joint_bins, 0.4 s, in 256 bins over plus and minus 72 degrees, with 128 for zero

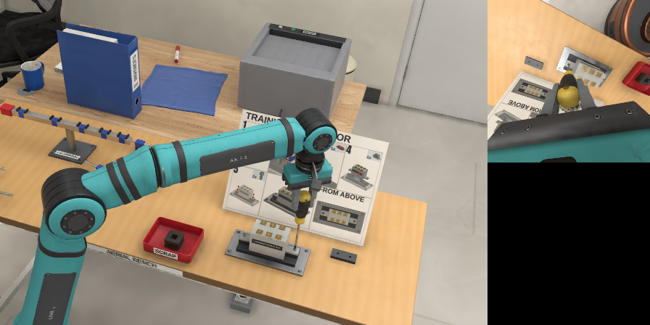R joints 45 11 76 0 93 -88, 559 -503 213, 0 0 -100, -68 74 0, 31. Camera -531 -771 1230, 72 29 -63, 41 -91 6

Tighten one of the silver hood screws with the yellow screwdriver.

128 128 129 128 128 213 50
